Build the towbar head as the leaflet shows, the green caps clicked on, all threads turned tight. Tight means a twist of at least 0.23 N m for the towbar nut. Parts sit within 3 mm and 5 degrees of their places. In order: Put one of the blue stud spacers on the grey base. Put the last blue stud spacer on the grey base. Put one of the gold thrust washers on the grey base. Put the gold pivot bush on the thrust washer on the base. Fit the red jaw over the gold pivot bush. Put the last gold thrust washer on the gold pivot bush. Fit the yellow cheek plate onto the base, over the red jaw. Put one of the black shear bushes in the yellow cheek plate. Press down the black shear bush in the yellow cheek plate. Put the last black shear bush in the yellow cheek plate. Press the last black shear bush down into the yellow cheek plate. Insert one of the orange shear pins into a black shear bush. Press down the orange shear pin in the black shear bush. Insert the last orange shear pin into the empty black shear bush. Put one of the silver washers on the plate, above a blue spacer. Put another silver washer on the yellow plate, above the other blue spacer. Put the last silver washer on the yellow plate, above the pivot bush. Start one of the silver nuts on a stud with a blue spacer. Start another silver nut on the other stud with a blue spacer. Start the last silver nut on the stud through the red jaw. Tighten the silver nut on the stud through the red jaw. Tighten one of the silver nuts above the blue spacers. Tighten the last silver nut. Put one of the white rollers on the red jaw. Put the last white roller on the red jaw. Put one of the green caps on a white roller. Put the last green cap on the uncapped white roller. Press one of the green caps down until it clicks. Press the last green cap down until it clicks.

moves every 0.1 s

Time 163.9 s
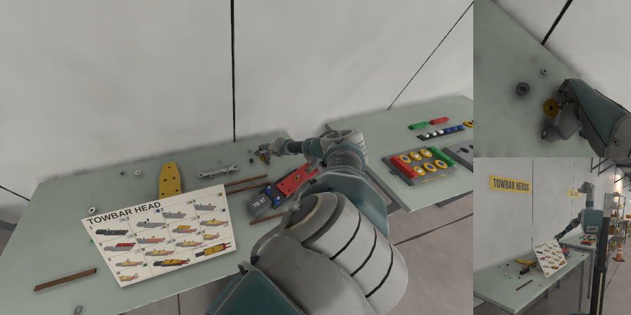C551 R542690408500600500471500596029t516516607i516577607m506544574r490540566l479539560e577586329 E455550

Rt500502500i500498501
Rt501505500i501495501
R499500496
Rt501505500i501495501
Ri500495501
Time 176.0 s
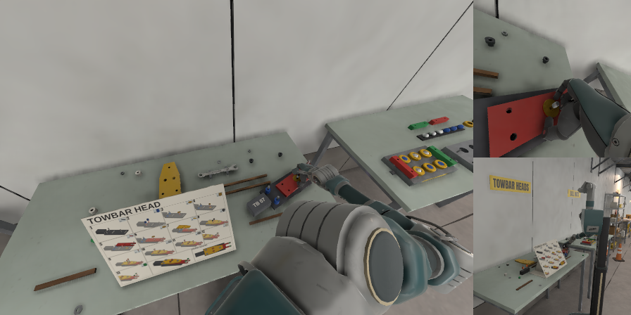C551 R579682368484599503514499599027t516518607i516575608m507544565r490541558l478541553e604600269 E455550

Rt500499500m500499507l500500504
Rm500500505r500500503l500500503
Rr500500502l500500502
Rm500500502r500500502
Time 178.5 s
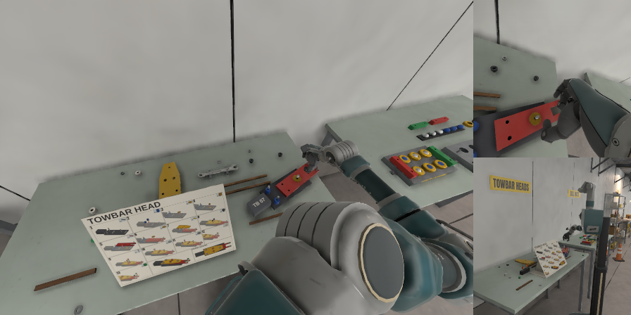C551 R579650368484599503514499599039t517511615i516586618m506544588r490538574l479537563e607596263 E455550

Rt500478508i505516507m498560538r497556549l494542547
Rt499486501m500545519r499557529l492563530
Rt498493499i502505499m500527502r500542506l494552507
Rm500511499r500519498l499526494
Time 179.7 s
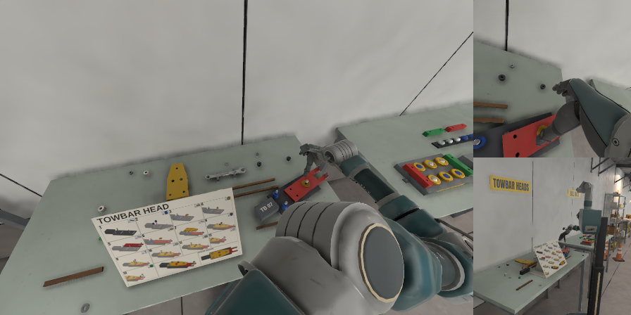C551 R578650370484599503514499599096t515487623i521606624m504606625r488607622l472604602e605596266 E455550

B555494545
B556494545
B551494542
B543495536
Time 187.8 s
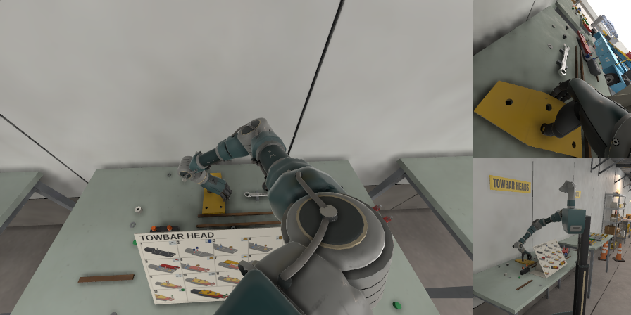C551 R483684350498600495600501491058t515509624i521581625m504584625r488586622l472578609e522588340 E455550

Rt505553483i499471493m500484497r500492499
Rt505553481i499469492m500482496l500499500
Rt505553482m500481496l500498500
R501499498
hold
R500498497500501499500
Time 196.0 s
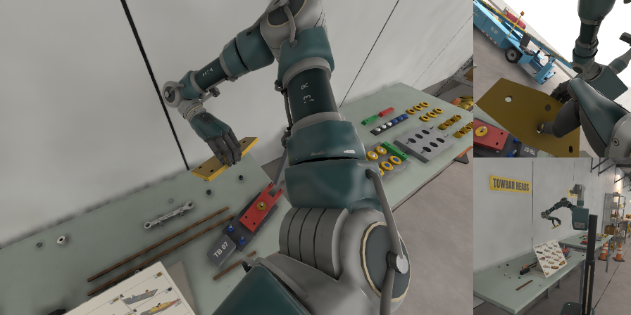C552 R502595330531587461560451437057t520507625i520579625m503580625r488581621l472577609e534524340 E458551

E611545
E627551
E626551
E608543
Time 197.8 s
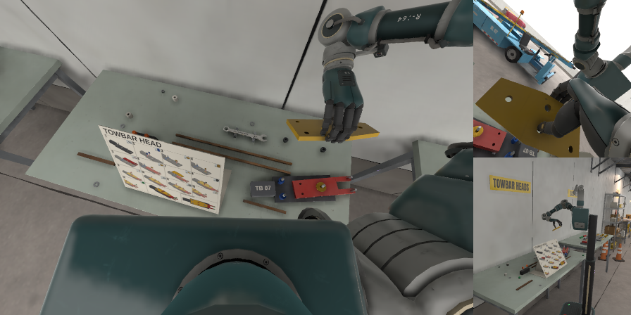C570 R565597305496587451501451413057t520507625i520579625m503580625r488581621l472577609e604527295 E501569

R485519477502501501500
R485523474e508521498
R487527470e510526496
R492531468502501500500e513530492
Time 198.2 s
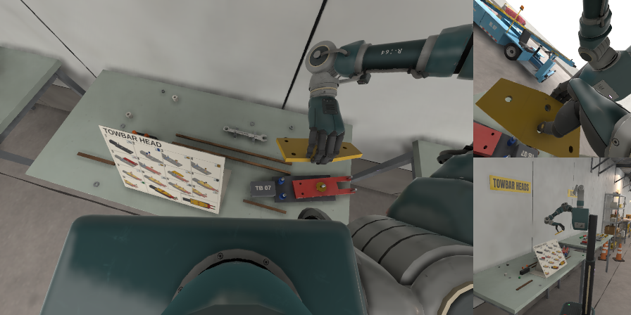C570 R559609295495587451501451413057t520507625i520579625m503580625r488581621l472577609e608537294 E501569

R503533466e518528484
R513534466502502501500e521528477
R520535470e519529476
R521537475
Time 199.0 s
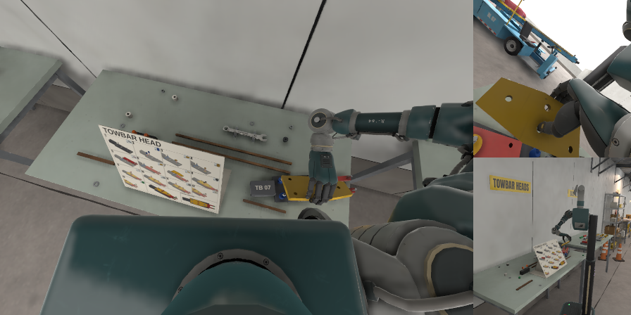C569 R570643276493588453499453412057t520507625i520579625m503580625r488581621l472577609e616559284 E501569

R501523498
R501518498502501500500
R500512499
R500506500
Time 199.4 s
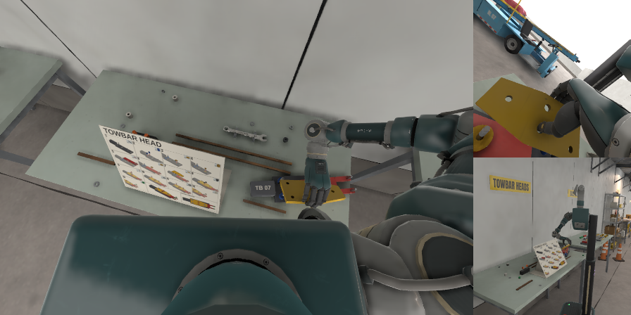C570 R570653275492588454498453412056t520507625i520579625m503580625r488581621l472577609e615566284 E501569

R499501500
hold
hold
hold
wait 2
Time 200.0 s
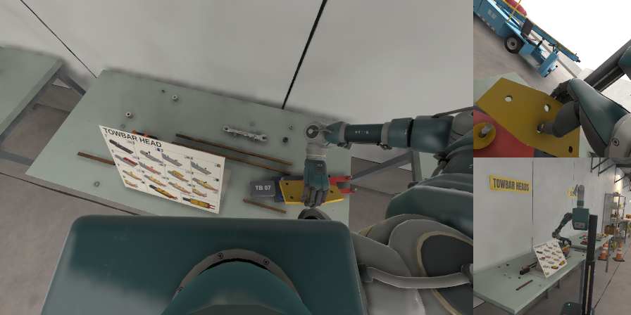C570 R571655275492588454498454411057t520507625i520579625m503580625r488581621l472577609e615567285 E501569

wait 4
R498496504502500500500
R498497507503500500500
R498499511504499500500
R498500513504499499500
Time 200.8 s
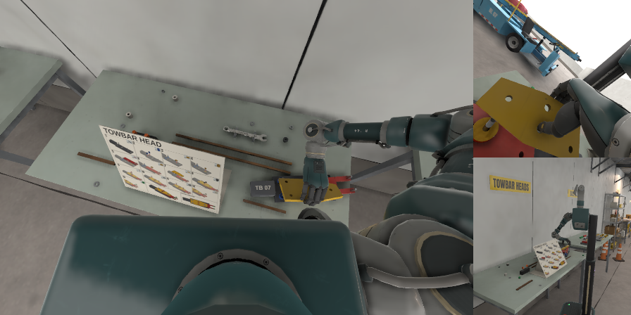C570 R570656278492589456499456410056t520508625i520579625m503580625r488581621l472577609e614567286 E501569

R498501514505499499500
R498501513505499500500
R498501509
R499501505
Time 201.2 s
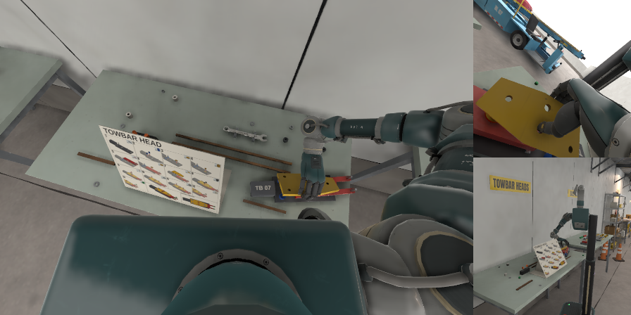C570 R570658283492591460500459409057t520507625i520579625m503580625r488581621l472577609e612568288 E501569

R499499502
hold
hold
hold
hold
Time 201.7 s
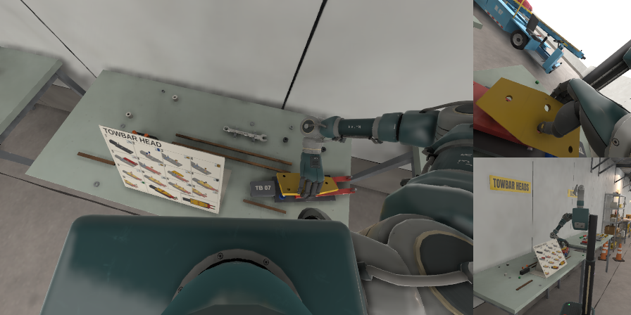C570 R570660284492591460500460409056t520508625i520579625m503580625r488581621l472577609e612569289 E501569

R499495500
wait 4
R499495500502500499500
R499496499503500499500
R499497499503500499500
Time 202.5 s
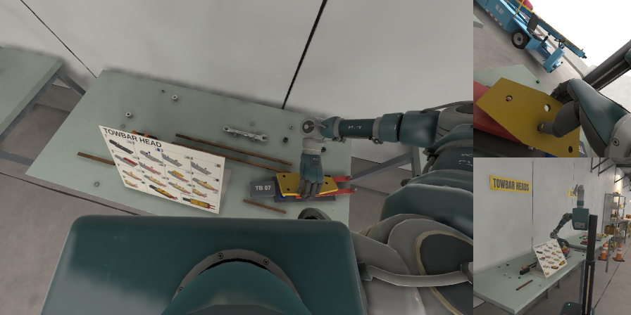C570 R570660284493592461500461408056t520508625i520579625m503580625r488581621l472577609e612569288 E501569

R499498498504500499500
R499499497508500498500
R499500495513500497500
R498501494516500497500
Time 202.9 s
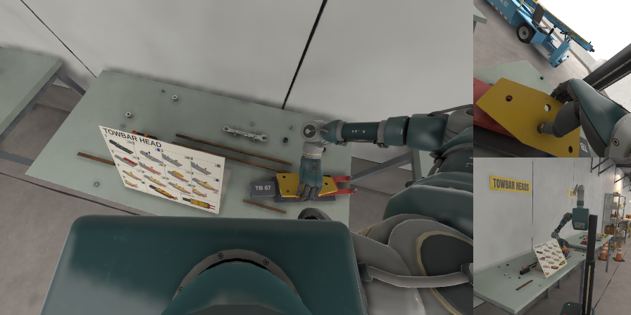C570 R570662283496596473499472404056t520508625i520579625m503580625r488581621l472577609e614568286 E501569

R498502494517500497500
R498502494517500497500e511499481
R498501495516500498500
R498498497511500499500
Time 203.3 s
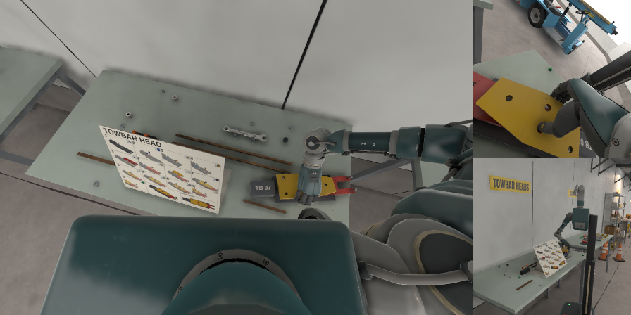C570 R570666282499600494498494400056t520508625i520579625m503580625r488581621l472577609e618567279 E501569

hold
hold
R498497498505500499500
R498499497509500498500
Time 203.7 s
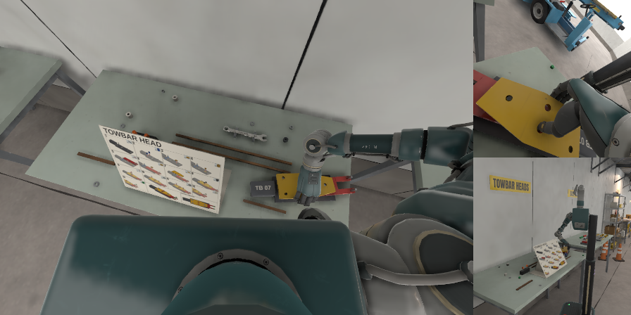C570 R570666282500600499499499400056t520508625i520579625m503580625r488581621l472577609e619566278 E501569

R499500496509500499500
R499500497507500499500
R499500498
R498500499
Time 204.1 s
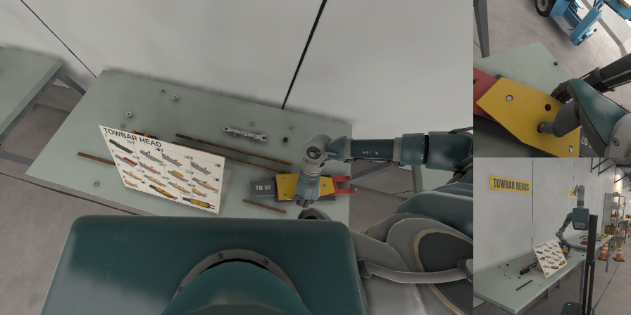C570 R570669281501600505499505400056t520508625i520579625m503581625r488581621l472577609e620567277 E501569

R499500499
R499499499
R499497499
hold
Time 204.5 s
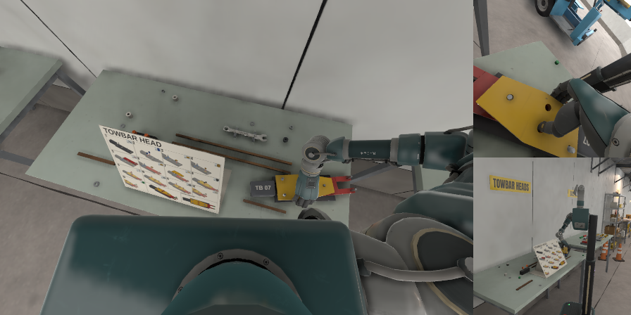C570 R570670281501600505499505400056t520508625i519579625m503581625r488581621l472577609e619568277 E501569

hold
R499497499
R499499499
R499500498
R499501498
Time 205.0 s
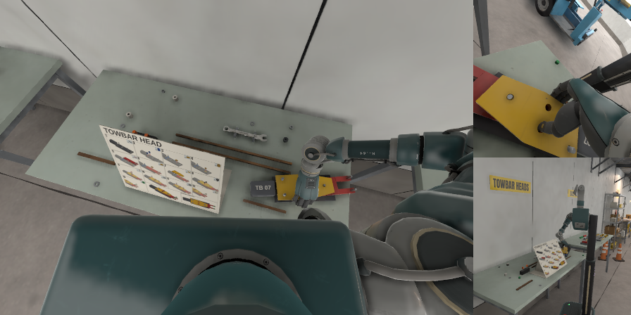C569 R570671282501600505499505400056t520508625i519579625m503581625r488581621l472577609e619568278 E501569

R499502499
R499503499
hold
hold
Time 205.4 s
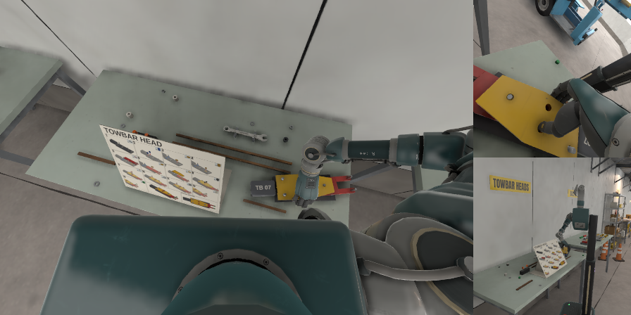C569 R570671282501600506499506400056t520508625i519579625m503581625r488581621l472577609e619568278 E501569

R499500499
R499498499
R499496499
R498494500
R498494500
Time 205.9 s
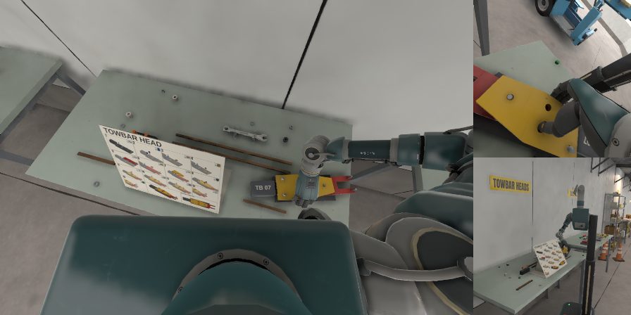C569 R570670282501600505499505400056t520508625i519580625m503581625r488581621l472577609e619568277 E501569

hold
R499496499
R498497499
R498498499
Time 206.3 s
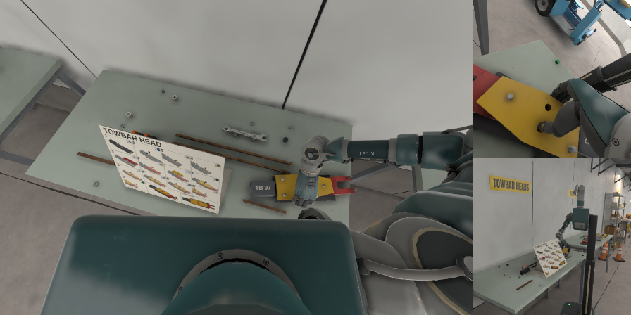C570 R569671282501600505498505400056t520509625i519580625m503581625r488581621l472577609e619568278 E501569

R498499499
R499498498
R499497498
hold
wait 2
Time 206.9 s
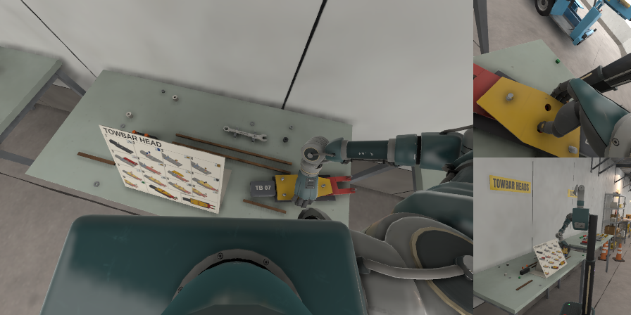C570 R570672282500600505498505400056t520508625i519580625m503581625r488581621l472577609e619569278 E501569

R499502499501500500500t499530495i501485498m501492499r500496500
Rt501500500i500499500m500499500r500499500
Rt500499500i500501500m500501500r500501500l500501500
Rt499499500i499502500m500502500r500502500l500502500
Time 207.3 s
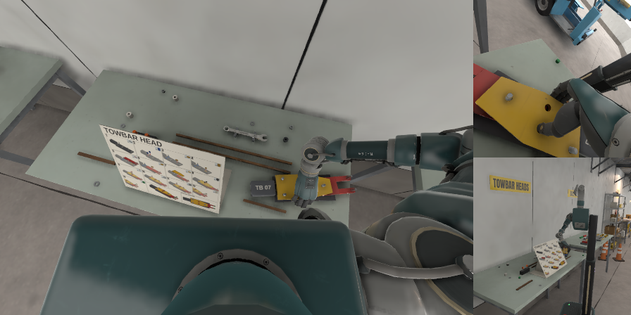C569 R570673282500600505498505400061t521505625i520581625m503582625r488582621l472577609e619569278 E501569

Rt499500500i500502500m500503500r500503500l500503500
Rt499499500i500503500m500503500r500503500l500504500
Rt497494499i501507500m500507500r500507500l501508500
Rt495497499m501505500r500505500l501506500
Rt493500499i501503500m501502500r500502500
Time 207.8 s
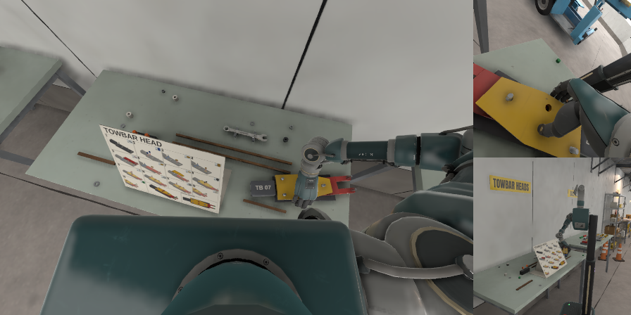C569 R570673282500600506498506400068t520504624i520587625m503588625r488588621l473585609e619569278 E501569

Rt493502499i501498500m501498500r500498500l500502500
R498493500500500500500t492503500m500497500r500497500
R498481500500501500500t492503500
R502472506500502500500t492503500m500499500
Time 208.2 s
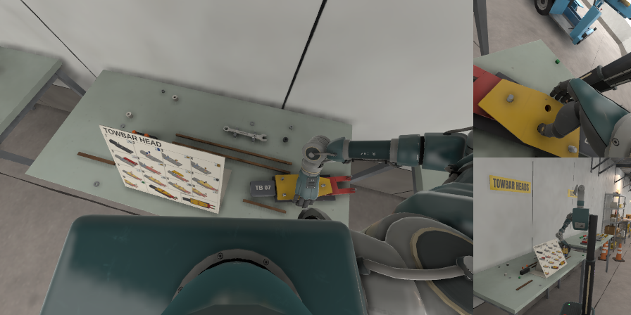C569 R570670282500600506497506400064t516507624i521586625m504586625r488586621l473587609e620567277 E501569

R509469515500505500500
R516475524500506500500t502501500
R521485530500507500500t504500500
R520494529500506499500e500493502
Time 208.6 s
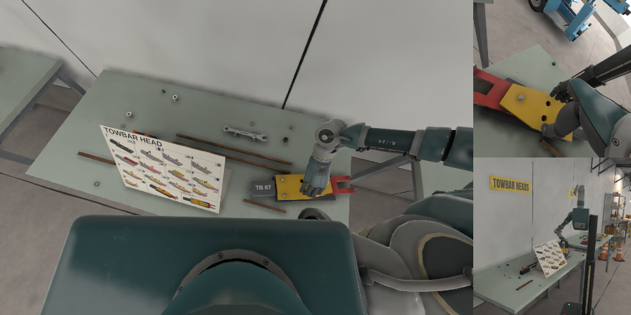C569 R576660292500600506489506401062t513509624i521586625m504586625r488586621l473587609e623562273 E501569

R516498524500505499500
R510500515
R504500506500501500500
hold
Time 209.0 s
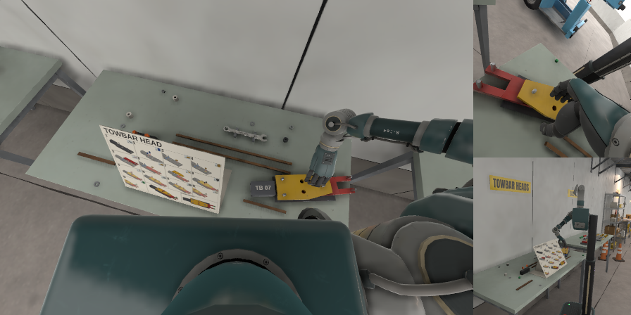C569 R581660299501600505485505401062t514508624i521586625m504586625r488586621l473587609e623561274 E501569

hold
hold
Rt501498500i500503500m500501500r500499500
Rt501491501i501510501m501506501r500485496l501493501
Rt500484501i502513501m502514501r501465481l504469496
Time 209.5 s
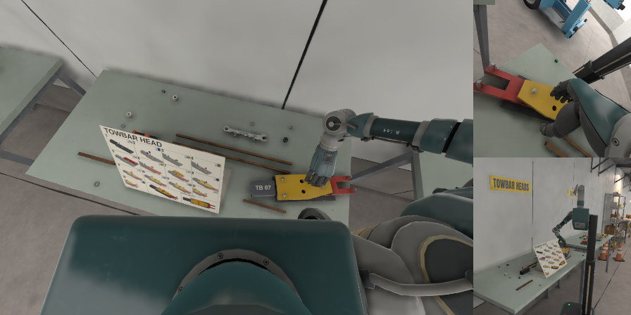C569 R581660299501600505485505401067t515506624i521590626m504587626r488582621l473586609e623561274 E501569

Rt500483499i503516498m502518500r502458458l507452474
Rt500488498m502514499r502471454l504461455
Rm501508499r501490468l502483460
Rr501498488l499499476
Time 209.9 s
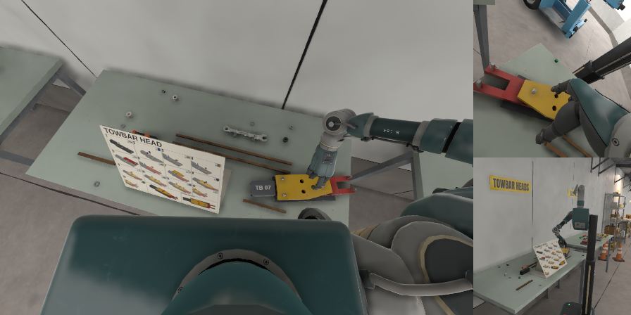C569 R581660299501600505485505401096t515489623i524601626m506605625r490540573l479537569e623561274 E501569

Rr500500497l500501494
Rr500500498l501500498
Rr500500496l501501497
Rr500500498l501500498
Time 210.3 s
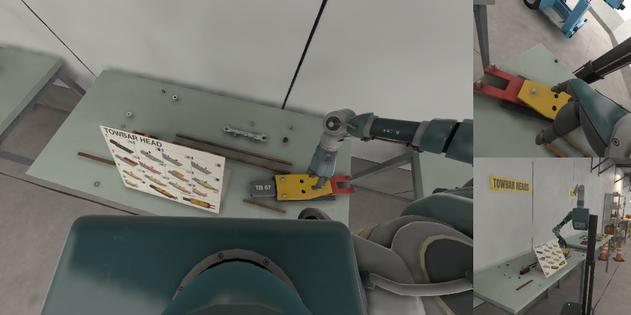C569 R581660299501600505485505401096t515488623i524601626m506606625r490540568l479539561e623561274 E501569

Rr500500498l500500498
Rl500500499
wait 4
R506502510500502500500t500510502i500498500m500495500
R514505521499505500500t500516502i500492500m500489500
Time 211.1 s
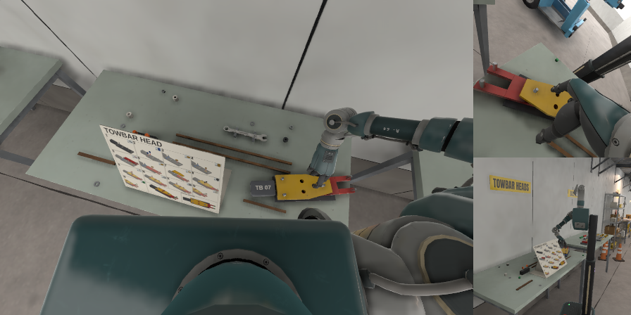C569 R583660302501600505483505402093t515493624i523598627m506604625r490540566l479539559e622561275 E501569

R521507531498507500500t500516501i500492499m500488500
R525508536498508500500t500511500m500488500
R526509538499508500500t500510500i500494499m500488500
R526509538499509501500i500489500m500488500
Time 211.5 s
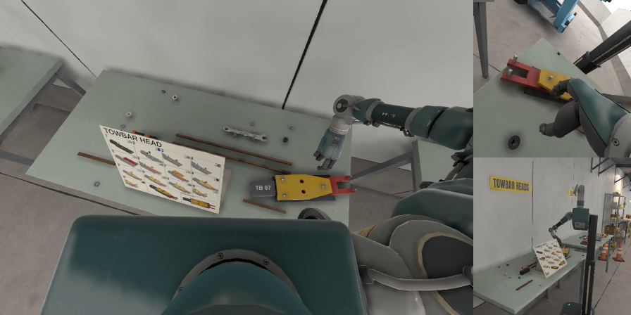C569 R594664317501600502471502404064t515509625i523589625m506588625r490540566l479539559e618564281 E501569

R525510536499509501500t500506500i500488500m500489500
R523512533499508500500i500495500m500495500
R516516522499506500500t500502500i500496500m500496500
R508517512500504500500i500498500
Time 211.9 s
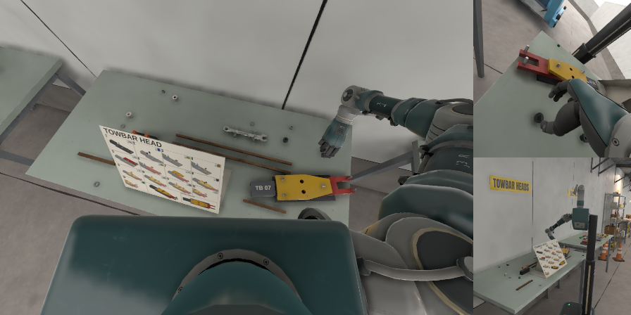C570 R602670329499600499461499408052t515513625i523580625m506580625r490540566l479539559e610571289 E501569

R503511504t501513498i500492499m500492498r500500498l500500498
Rt500502500i500499500m500499500r500500499l501500500
Rm500501500l500500501
R499500499500500499500m500504501r500500501l500500501
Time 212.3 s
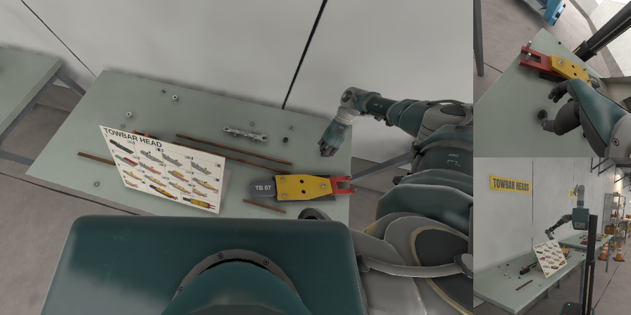C569 R603672330499600500460500408046t515517625i523578625m506578625r490540565l479539559e609574291 E501569

R499500499
hold
hold
R501490503500495500500
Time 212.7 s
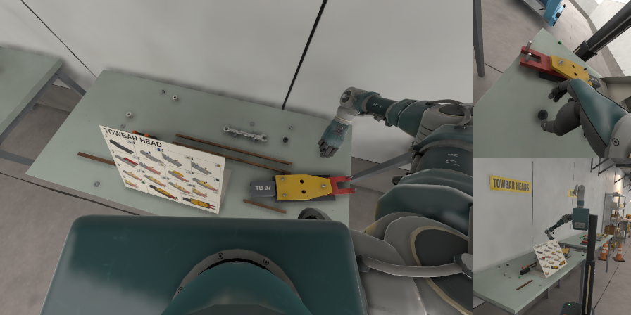C570 R603672330500600500461500408048t515515625i523578625m506579625r490540566l478539560e608574291 E501569

R502485507500491500500
R501495507500490500500
R500510503500492500500
R500511500
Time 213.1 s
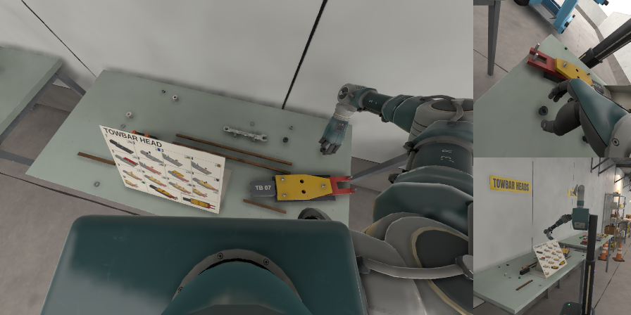C570 R604672332500600500473500404048t515515625i523578625m506579625r490540566l478539560e606574294 E501569

hold
hold
hold
R498499499
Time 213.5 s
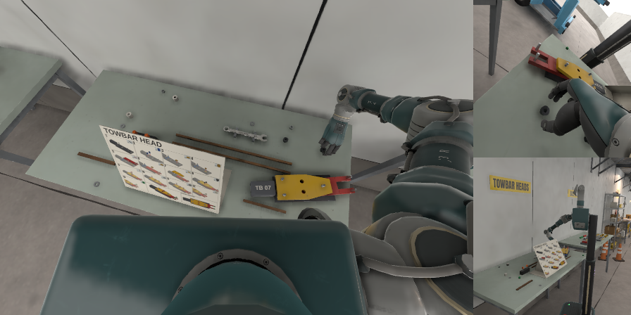C570 R604672332500600500473500404048t515515625i523578625m506579625r490540566l478539559e605575294 E501569

hold
hold
hold
R498505499t500504500i500497500m500497500
R498510499t500506500i500495500m500495500
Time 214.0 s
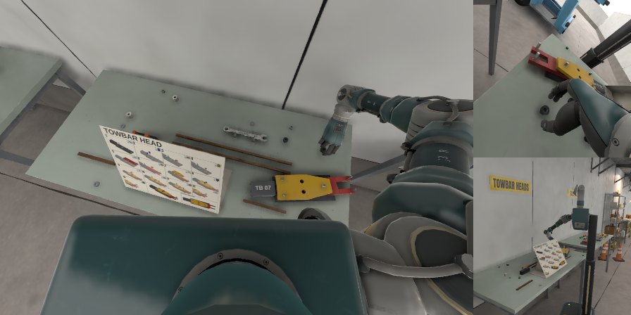C570 R604673333500600500473500404047t515516625i523578625m506578625r490540566l478539559e605575294 E501569

R498513498t500506500i500495500m500495500
R499511498t500505500i500495500m500495500
R499508499t500505500i500495500m500495500
R499504499t500505500i500495500m500495500
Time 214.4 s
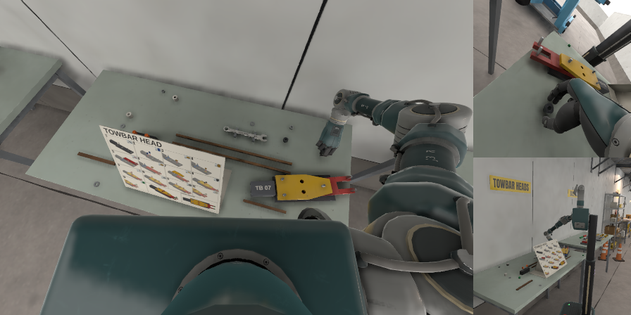C570 R604678333500600500473500404034t515523625i523571625m506572625r490540566l478539559e602579295 E501569

Rt500505500i500495500m500495500
Rt500505500i500495500m500495500
Rt500506500i500495500m500495500
Rt500505500i500495500m500495500
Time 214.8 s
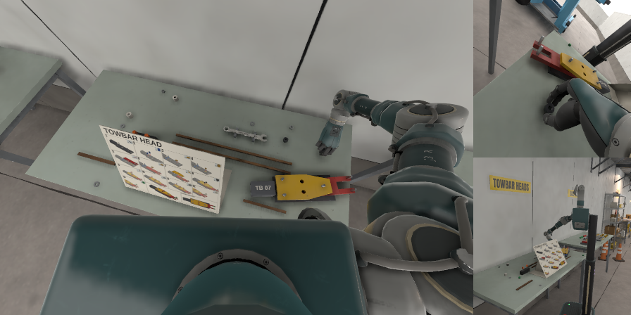C570 R604678333500600500473500404021t515529625i523565626m506565625r490540566l478539559e602579295 E501569

Rt500505500i500495500m500495500
Rt500501500i500499500m500495500
Rt500506498i500497499m500498499
Rt501516495i499493498m500495497r500500498l501500498
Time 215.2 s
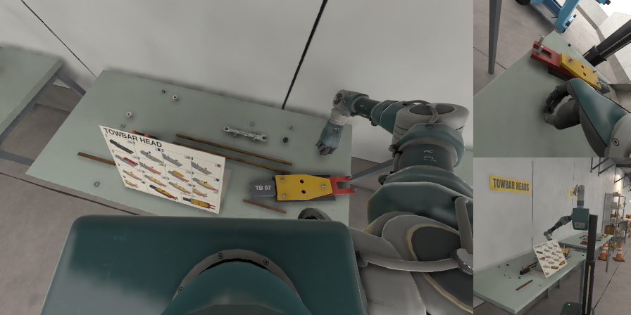C570 R604678333500600500473500404018t515530625i524563626m506562626r490540566l478539559e602579295 E501569

R499498499t502526491i498488496m499491495r500500497
R499495499t503527489i498486495m499488494l501500497
R499493499t503526490r500500497
R499492498i498485495r500500497l501500497
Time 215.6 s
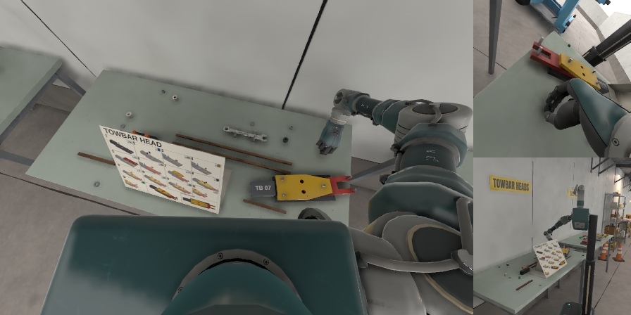C570 R604677333500600500473500404014t515533624i524563626m505562625r490540563l479539557e603578295 E501569

R499492498r500500497
R499494498r500500497l500500498
Rr500500497l500500498
hold
